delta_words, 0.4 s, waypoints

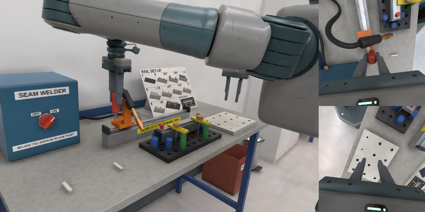R 406 286 1181, 0 100 0, -88 0 47, 44. L -157 243 867, 0 100 0, 70 0 -71, 30. Base. Camera 444, 2 28 96, 100 -6 0

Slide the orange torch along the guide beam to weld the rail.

R right 0 L right 5 away 5 tipaway 0 close 29 B500500500
